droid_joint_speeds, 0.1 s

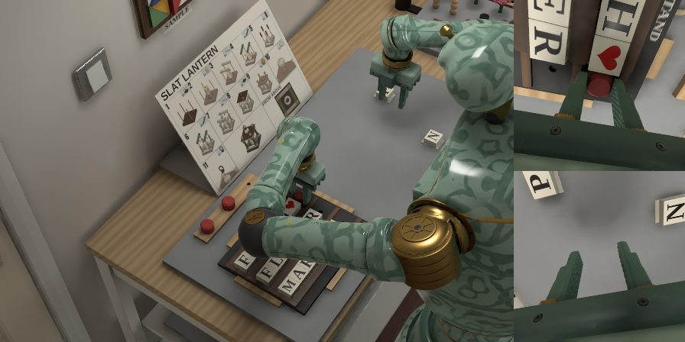R joints 43 57 -38 121 116 -133 -173, 404 -303 114, 1 -1 -100, -100 -1 -1, 44. L joints 78 16 -90 91 102 -102 17, 457 28 49, 1 -1 -100, 100 0 1, 30. Torso joints 318. Base. Camera -166 949 1457, 41 -50 -76, -81 -58 -5

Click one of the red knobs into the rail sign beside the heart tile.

[0.00, 0.00, 0.00, 0.00, 0.00, 0.00, 0.00, 0.60, 0.00, 0.00, 0.00, 0.00, 0.00, 0.00, 0.00, 1.00, 0.000, 0.000, 0.000, 0.00]
